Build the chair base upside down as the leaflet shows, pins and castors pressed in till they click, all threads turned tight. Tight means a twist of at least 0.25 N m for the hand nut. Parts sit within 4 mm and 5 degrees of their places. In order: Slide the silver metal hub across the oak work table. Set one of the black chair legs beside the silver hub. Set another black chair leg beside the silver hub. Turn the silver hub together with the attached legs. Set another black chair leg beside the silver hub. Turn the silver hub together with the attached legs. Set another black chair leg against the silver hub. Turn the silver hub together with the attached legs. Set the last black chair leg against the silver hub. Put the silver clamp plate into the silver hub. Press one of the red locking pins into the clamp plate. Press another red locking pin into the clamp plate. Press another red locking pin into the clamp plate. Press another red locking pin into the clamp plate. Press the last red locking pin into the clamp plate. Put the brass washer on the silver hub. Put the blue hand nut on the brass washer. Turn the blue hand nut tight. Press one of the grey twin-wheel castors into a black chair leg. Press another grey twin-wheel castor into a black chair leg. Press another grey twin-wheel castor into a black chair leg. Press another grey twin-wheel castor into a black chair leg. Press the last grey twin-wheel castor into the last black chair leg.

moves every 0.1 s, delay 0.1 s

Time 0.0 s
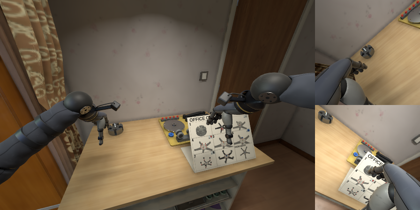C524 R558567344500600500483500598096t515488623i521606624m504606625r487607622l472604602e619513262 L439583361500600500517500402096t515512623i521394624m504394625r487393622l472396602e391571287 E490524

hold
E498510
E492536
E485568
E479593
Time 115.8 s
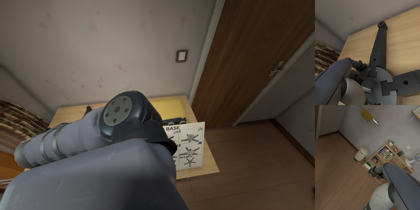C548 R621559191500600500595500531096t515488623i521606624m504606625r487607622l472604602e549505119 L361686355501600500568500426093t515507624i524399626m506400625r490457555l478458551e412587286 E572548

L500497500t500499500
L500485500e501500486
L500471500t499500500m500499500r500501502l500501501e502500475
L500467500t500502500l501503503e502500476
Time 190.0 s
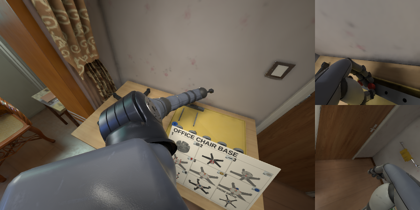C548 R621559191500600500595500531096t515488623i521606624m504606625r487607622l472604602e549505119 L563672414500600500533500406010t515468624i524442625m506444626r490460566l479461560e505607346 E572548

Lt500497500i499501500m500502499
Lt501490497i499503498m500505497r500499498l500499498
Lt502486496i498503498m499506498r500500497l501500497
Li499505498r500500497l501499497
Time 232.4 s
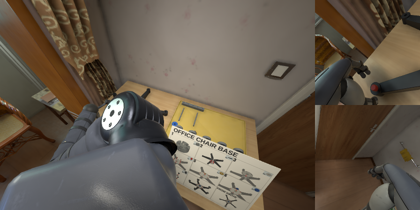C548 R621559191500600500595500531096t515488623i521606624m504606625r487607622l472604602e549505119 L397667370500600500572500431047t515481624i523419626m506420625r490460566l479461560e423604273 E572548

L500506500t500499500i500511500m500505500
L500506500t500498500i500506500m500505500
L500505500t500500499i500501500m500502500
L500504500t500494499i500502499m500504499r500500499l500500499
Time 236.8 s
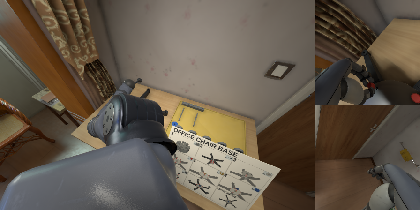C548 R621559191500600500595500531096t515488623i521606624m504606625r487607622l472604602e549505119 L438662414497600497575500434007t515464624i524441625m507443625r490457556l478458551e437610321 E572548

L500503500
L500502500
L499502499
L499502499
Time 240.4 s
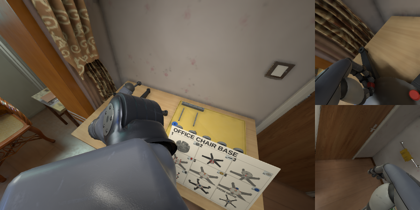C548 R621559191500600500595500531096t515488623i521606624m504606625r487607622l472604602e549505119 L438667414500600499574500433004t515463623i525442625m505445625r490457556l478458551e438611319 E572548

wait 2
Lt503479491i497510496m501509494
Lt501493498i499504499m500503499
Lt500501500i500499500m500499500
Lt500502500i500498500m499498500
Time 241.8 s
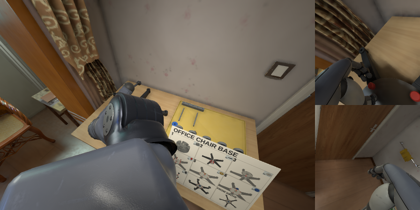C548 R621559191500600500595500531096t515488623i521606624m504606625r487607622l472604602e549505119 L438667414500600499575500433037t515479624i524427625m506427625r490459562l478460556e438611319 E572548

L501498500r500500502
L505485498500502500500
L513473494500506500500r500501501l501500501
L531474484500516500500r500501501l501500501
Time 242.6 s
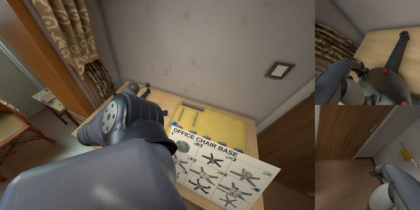C548 R621559191500600500595500531096t515488623i521606624m504606625r487607622l472604602e549505119 L458656404499600500543501410038t515480624i524427625m506427625r490460566l479461559e431609311 E572548

L549501476499533499500
L548501477500533499500
L546501477500533499500e488485504
L545501477500532500500e488482510
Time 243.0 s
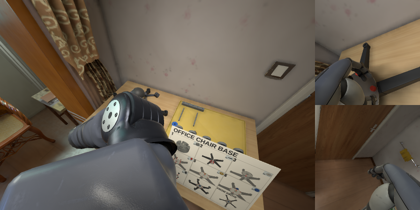C548 R621559191500600500595500531096t515488623i521606624m504606625r487607622l472604602e549505119 L479655394499600500497500400038t515480624i524427625m506427625r490460566l478461560e426606307 E572548

L544500478500532500500e491481515
L544500479499533499500e497489515
L544501479499533499500e502494516
L544501479500533499500e503490523
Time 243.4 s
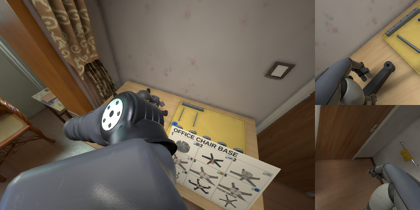C548 R621559191500600500595500531096t515488623i521606624m504606625r487607622l472604602e549505119 L498656384499600500451499413038t515480624i524427625m506427625r490460566l478461560e423599312 E572548

L544500479500532499500
L543500478499532499500e509488532
L544500478499532499500e514494531
L545500479500533499500e519491538
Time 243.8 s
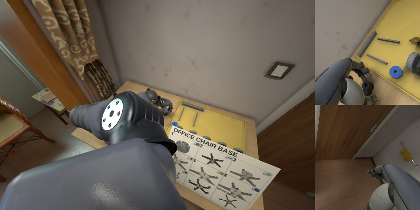C548 R621559191500600500595500531096t515488623i521606624m504606625r487607622l472604602e549505119 L519656373500600500414500450038t515480624i524427625m506427625r490460566l478461560e427594327 E572548

L546500479500533500500
L548500477500532500500
L549501476499532499500
L548502477499530499500
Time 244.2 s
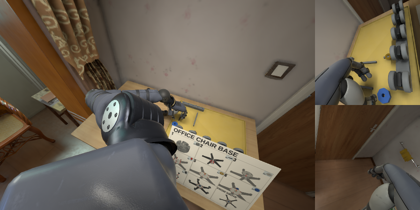C548 R621559191500600500595500531096t515488623i521606624m504606625r487607622l472604602e549505119 L536656364499600500401499490038t515480624i524427625m506427625r490460566l478461560e436589341 E572548

L546504479500528499500e546496532
L543510481500525500500e546513518
L541517482500524500500e546528505
L533522484500519499500
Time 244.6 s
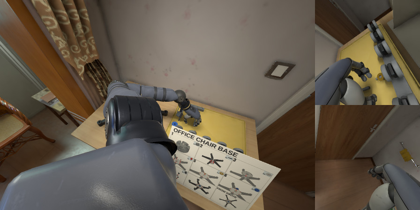C548 R621559191500600500595500531096t515488623i521606624m504606625r487607622l472604602e549505119 L555659355499600500404499530038t515480624i524427625m506427625r490460566l478461560e455588355 E572548

L520525490500511499500
L508521496
L502510499500501499500
hold
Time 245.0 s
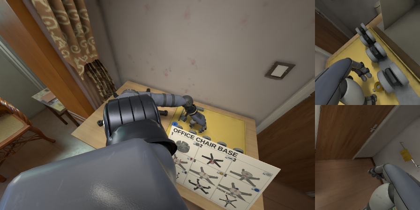C548 R621559191500600500595500531096t515488623i521606624m504606625r487607622l472604602e549505119 L562669351500600500410500543038t515480624i524427625m506427625r490460566l478461560e467600352 E572548

hold
L500500500
L501507499
L501518496
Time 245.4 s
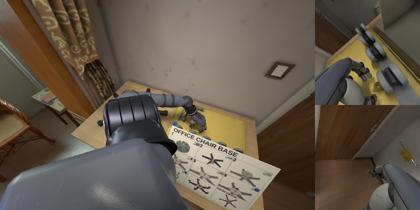C548 R621559191500600500595500531096t515488623i521606624m504606625r487607622l472604602e549505119 L562670351500600500410500543038t515480624i524427625m506427625r490460566l478461560e467601352 E572548

L501523495
L501521497
L500515499
hold
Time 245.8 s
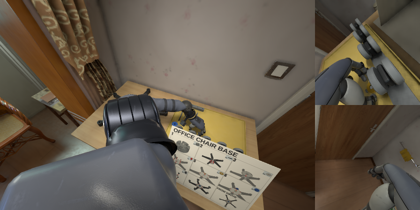C548 R621559191500600500595500531096t515488623i521606624m504606625r487607622l472604602e549505119 L563678350500600500410500543038t515480624i524427625m506427625r490460566l478461560e469605349 E572548

hold
hold
Lt500492500i500508500m500505500
Lt500490500i500510500
Lt500496500i500505500m500505500
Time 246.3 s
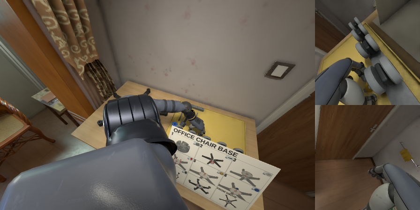C548 R621559191500600500595500531096t515488623i521606624m504606625r487607622l472604602e549505119 L563678350500600500410500543035t515478624i524428625m506428625r490460566l478461560e469605349 E572548

Lt500497500i500504500m500505500
Lt500502500i499500500m500505500
Lt501497499i499503499m500501499r500500499
Lt501492498i499504499m500501499r500500497l501499498
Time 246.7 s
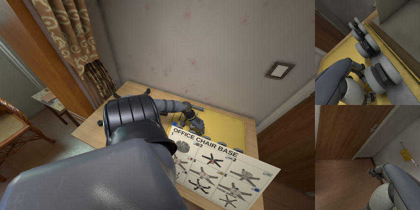C548 R621559191500600500595500531096t515488623i521606624m504606625r487607622l472604602e549505119 L563678350500600500410500543024t515474624i524435625m506435625r490460566l478461560e469605349 E572548

Lt501488497i499505498m500501498
L500496500m500503499r500500497l501500497
L499487500t500495499i500504499m500502499r500500497l501500498
L493478503500499500500m500503499l500500498
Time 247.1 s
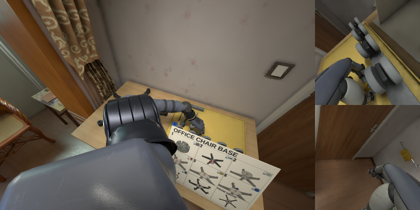C548 R621559191500600500595500531096t515488623i521606624m504606625r487607622l472604602e549505119 L563677350500600500410500543019t515470623i523437624m506433624r490460563l479461557e468604349 E572548

L483471508499498500500r500500497l500500498
L470471514499497500500t500495499m500504499l500500498
L457477519500496500500r500500497l500499498
L450484522500496500500t501493498l500499498
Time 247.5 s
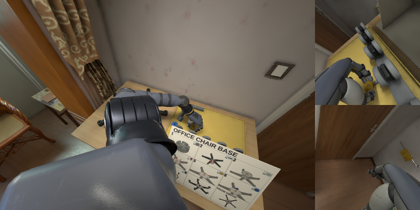C548 R621559191500600500595500531096t515488623i521606624m504606625r487607622l472604602e549505119 L553666354500600500408500540020t515470624i524437625m506434624r490460560l479460554e456590354 E572548

L447490524500496500500t501491498i499503499m500504499r500499498l500499498e461472494
L446494525500495500500r500499498l500499498e460486483
L444495525500495501500i499504499m500505498
L443495526500495501500t500492498r499499499l500499499e464504469
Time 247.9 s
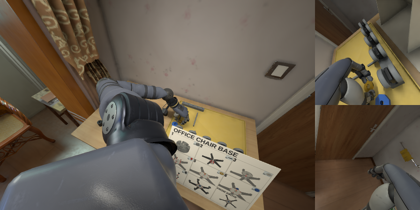C548 R621559191500600500595500531096t515488623i521606624m504606625r487607622l472604602e549505119 L534662363501600500406501535019t515470624i524437625m506434625r490459558l478459552e443583351 E572548

L442496527500494501500e469519459
L441497527500494501500e476526457
L441497526500494501500r500498499e483520464
L442496526499494501500e489517471
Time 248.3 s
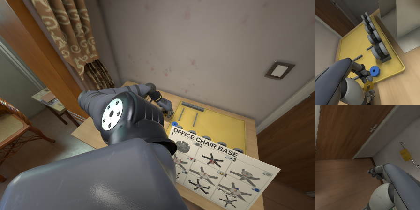C548 R621559191500600500595500531096t515488623i521606624m504606625r487607622l472604602e549505119 L510659375501600501404500527019t515470624i523438625m507434624r490458557l478458551e430589336 E572548

L442496526499494501500e492510479
L442497526500494501500e495507486
L442497525500495501500e498505491
L443498524500495500500
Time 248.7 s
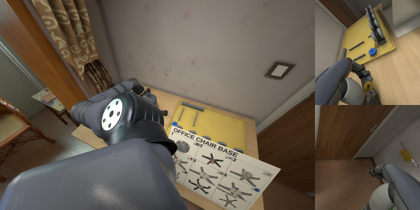C548 R621559191500600500595500531096t515488623i521606624m504606625r487607622l472604602e549505119 L485657386500600500402500519018t515470624i523438625m507434624r490457556l478458551e426593326 E572548

L446499523500495500500
L451501522500496501500
L458503519500497501500
L467507515500497501500
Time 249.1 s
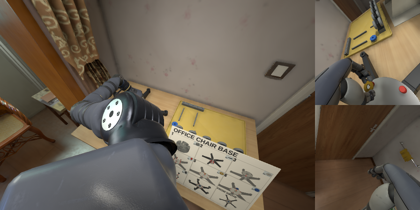C548 R621559191500600500595500531096t515488623i521606624m504606625r487607622l472604602e549505119 L463656396501600500401501512018t515470624i523438625m507434624r490457556l478458551e426592327 E572548

L479512509
L488514505t500493498m499504499
Lt500494499i500502500
L499502500t500495499m500503500
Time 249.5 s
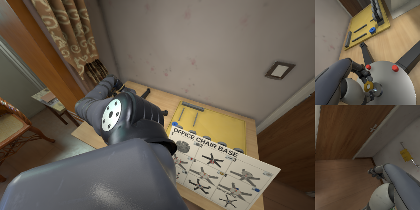C548 R621559191500600500595500531096t515488623i521606624m504606625r487607622l472604602e549505119 L452661401500600500400500509018t515469624i523438625m506434624r490457556l478458551e429592332 E572548

hold
Li500503499m500504499
L500501499
L499502498499500499500
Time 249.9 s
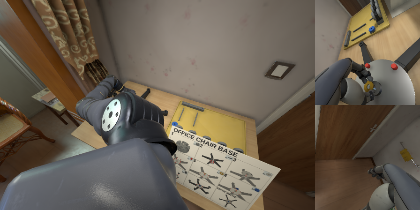C548 R621559191500600500595500531096t515488623i521606624m504606625r487607622l472604602e549505119 L452661401500600500400500509019t515470624i524438625m506434625r490457556l478458551e429592332 E572548

L499502497
L500502498t500493499i499502500
L500503499
L500504500
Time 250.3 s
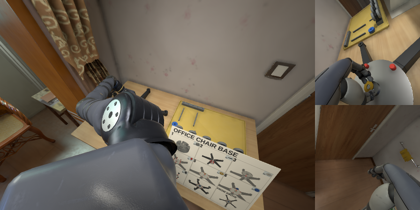C548 R621559191500600500595500531096t515488623i521606624m504606625r487607622l472604602e549505119 L452662400501600499400501509018t515470624i524438625m506435625r490457556l478458551e429593331 E572548

L500503500t500494498r500500501
Lt500496499m500502500r500501501l501501501
Lt500498499i500501500r500501502
Lr500501502l501501502
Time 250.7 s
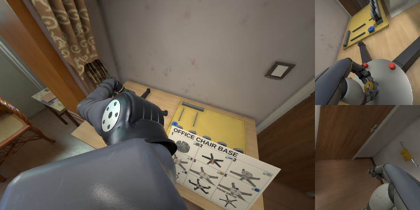C548 R621559191500600500595500531096t515488623i521606624m504606625r487607622l472604602e549505119 L452663400501600499400501509018t515470624i523438625m506434625r490457557l478458551e430593331 E572548

Lm500503499r500501503l500501502
L500501500501500499500
L500503500502500498500
L500505499503500498500t500495499
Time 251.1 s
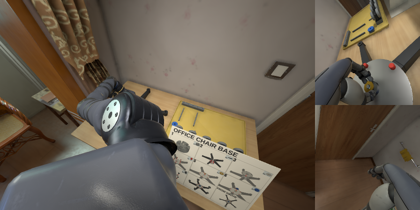C548 R621559191500600500595500531096t515488623i521606624m504606625r487607622l472604602e549505119 L452663400501600500400501510020t515471624i524438626m506434625r490459560l478460554e430594331 E572548

L500505499i500502499
L500504500t500494499m500504499
Lr500500499
L500502500t500491498i499503499m500504499l501499499
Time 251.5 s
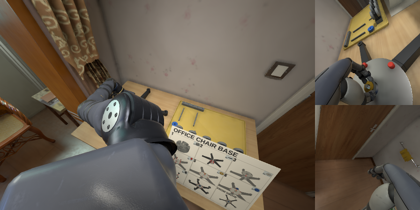C548 R621559191500600500595500531096t515488623i521606624m504606625r487607622l472604602e549505119 L452665400503600503401503510020t514471624i524438625m506435625r490459560l478460554e430595330 E572548

Lt500490497i499504499m500505498r500499498
Lt500489497m500504499r500499498l500499498
Lt500494499i500502500m500503500r500500499l500500499
Lt500499500i500501500m500501500r500501501l500501501
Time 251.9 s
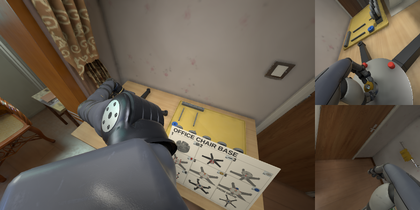C548 R621559191500600500595500531096t515488623i521606624m504606625r487607622l472604602e549505119 L452665400503600503401503510019t514470624i523439625m506435625r490458558l479459553e430595330 E572548

Lt500502500i500499500m500499500
Lt500503500i500497500m500497500
Lt500503500i500495500m500496500
Lt500506500i500492500m500492501r500500501l500500501
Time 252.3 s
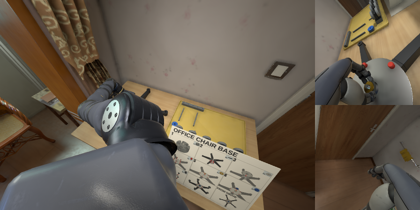C548 R621559191500600500595500531096t515488623i521606624m504606625r487607622l472604602e549505119 L452665400503600503401503510023t514474624i524437625m506434624r490459559l478460554e430595330 E572548

Lt501513500i500484500m500482501r500501504l500501503
Lt501513500i500485500m500481501r500501504l500501504
Lm500491500r500501504l501501504
Lm500499500l501500502
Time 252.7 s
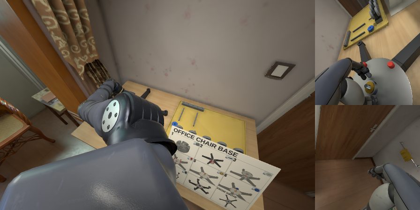C548 R621559191500600500595500531096t515488623i521606624m504606625r487607622l472604602e549505119 L452665399503600503400503510052t515486625i524421625m506416625r490460563l478461557e430595330 E572548

Lr500500502l501500502
Lm500502500r500500502l500500501
L502494500l500500501
L506480498500499500500
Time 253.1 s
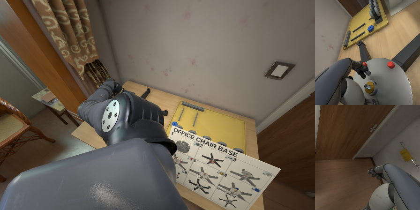C548 R621559191500600500595500531096t515488623i521606624m504606625r487607622l472604602e549505119 L452665399503600503400503510055t515488625i524419625m506418625r490460566l479461559e430595330 E572548

L516472493500496500500
L536477484500491500500
L553487477500486500500e492514467
L561494474499482500500e498520468
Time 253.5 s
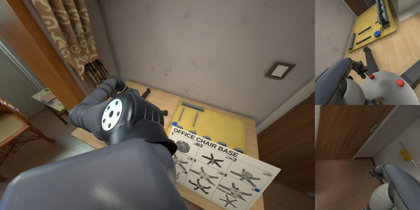C548 R621559191500600500595500531096t515488623i521606624m504606625r487607622l472604602e549505119 L463656395502600503400502500055t515489625i524419625m506418625r490460566l479461559e425594323 E572548

L562497475499481500500e501518474
L562499475499480500500e504516480
L562500475499479500500e508516485
L561500474499479500500e513520489
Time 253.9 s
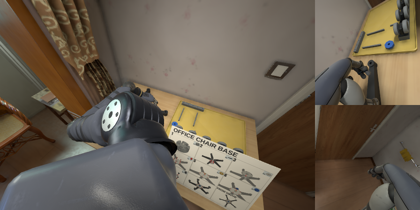C548 R621559191500600500595500531096t515488623i521606624m504606625r487607622l472604602e549505119 L492655383500600502405500468055t515489625i524419625m506418625r490460566l479461559e426603311 E572548

L561501474499480499500e521527491
L561503475499481499500e527529495
L559507477499482500500e534530495
L552513479499484500500e539532491
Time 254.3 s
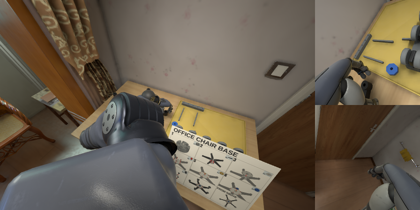C548 R621559191500600500595500531096t515488623i521606624m504606625r487607622l472604602e549505119 L515656373500600501416500446055t515489625i524419625m506418625r490460566l479461559e433612309 E572548

L541520483500487500500
L525525490500493500500
L511522495
L502513499
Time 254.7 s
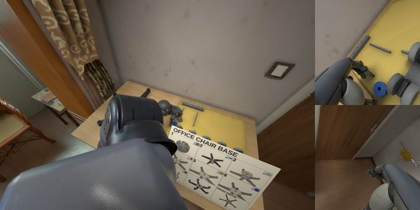C548 R621559191500600500595500531096t515488623i521606624m504606625r487607622l472604602e549505119 L530666367500600500425500434055t515489625i524419625m506418625r490460566l479461559e448624304 E572548

L499504500
hold
hold
L500513500500499500500
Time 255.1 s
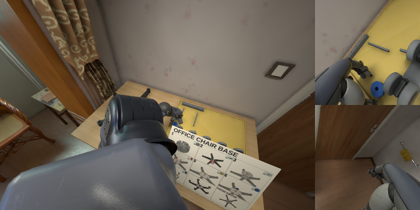C548 R621559191500600500595500531096t515488623i521606624m504606625r487607622l472604602e549505119 L531667367500600500425500434055t515489625i524419625m506418625r490460566l479461559e449624303 E572548

L500526501
L500528500
L500521500
L500511500
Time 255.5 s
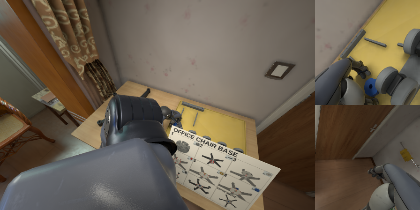C548 R621559191500600500595500531096t515488623i521606624m504606625r487607622l472604602e549505119 L530676367500600500425499433055t515489625i524419625m506418625r490460566l479461559e450625302 E572548

hold
hold
L500500500t500496500i500504500m500504500
Lt500488500i500512500m500512500
Lt500488500i500512500m500512500
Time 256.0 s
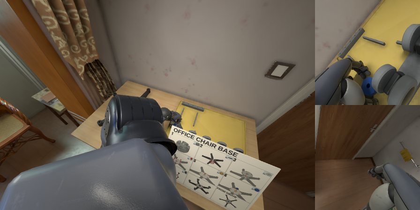C548 R621559191500600500595500531096t515488623i521606624m504606625r487607622l472604602e549505119 L530678367500600500425500433054t515488625i524419625m506419625r490460566l479461559e450625301 E572548

Lt500489500i500510500m500510500
Lt500500499i500501500m500501500
Lt501484496i499507498m500507497r500499499l500500499
Lt503468490i498514496m500514494r500500497l500500497
